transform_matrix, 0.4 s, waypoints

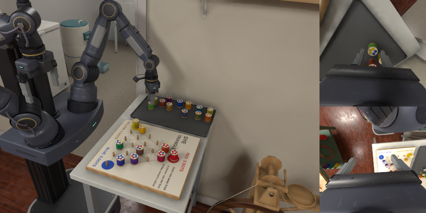R 219 -240 371, 0 0 -100, 0 100 0, 110. L 385 317 58, 1 0 -100, -62 79 0, 46. Base. Camera 813 -786 791, -27 79 -55, 94 35 4
right matrix: -1.000 0.000 -0.001 0.219 0.000 1.000 0.000 -0.240 0.001 0.000 -1.000 0.371; gripper: 0.110
left matrix: -0.788 -0.616 0.008 0.385 -0.616 0.788 0.003 0.317 -0.008 -0.002 -1.000 0.058; gripper: 0.046
base: 0.000 0.000 0.000

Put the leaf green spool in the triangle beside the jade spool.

right matrix: -1.000 0.000 -0.001 0.220 0.000 1.000 0.000 -0.240 0.001 0.000 -1.000 0.371
left matrix: -0.788 -0.616 0.000 0.384 -0.616 0.788 -0.001 0.317 0.001 -0.001 -1.000 0.029; gripper: 0.027
